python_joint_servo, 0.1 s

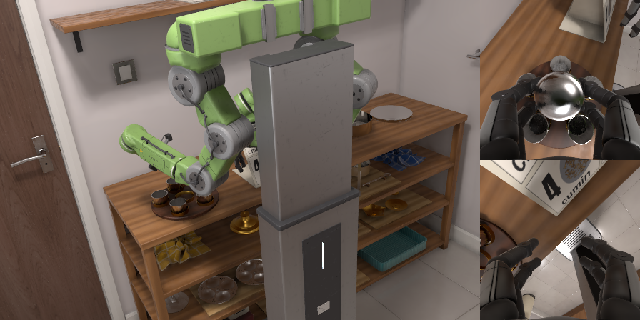R joints -32 -48 63 98 120 147 -72, 291 -66 120, 0 0 -100, -71 -70 0, 66, tips 18 -41 147, 18 41 146, -18 41 147, -18 -41 147. L joints 23 -31 55 84 91 -134 58, 421 172 130, 21 -59 -78, -94 -33 0, 49, tips 19 32 146, 18 -32 146, -18 -30 146, -18 31 146. Torso joints 767. Base. Camera -981 657 883, 79 -42 -45, -51 -86 -9
right.servo_j([-0.560, -0.846, 1.103, 1.705, 2.101, 2.567, -1.259])
right.gripper.move(0.066)
right.move_thumb(0.018, -0.041, 0.147)
right.move_index(0.018, 0.041, 0.146)
right.move_middle(-0.018, 0.041, 0.147)
right.move_ring(-0.018, -0.041, 0.147)
left.servo_j([0.404, -0.549, 0.952, 1.472, 1.581, -2.344, 1.016])
left.gripper.move(0.049)
left.move_thumb(0.019, 0.032, 0.146)
left.move_index(0.018, -0.032, 0.146)
left.move_middle(-0.018, -0.030, 0.146)
left.move_ring(-0.018, 0.031, 0.146)
torso.move(0.767)
base.move(0.000, 0.000, 0.000)

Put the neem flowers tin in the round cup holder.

right.gripper.move(0.065)
left.servo_j([0.326, -0.555, 0.974, 1.498, 1.468, -2.359, 1.079])
left.gripper.move(0.033)
left.move_thumb(0.018, 0.013, 0.140)
left.move_index(0.019, -0.001, 0.136)
left.move_middle(-0.017, -0.002, 0.136)
left.move_ring(-0.017, 0.000, 0.135)
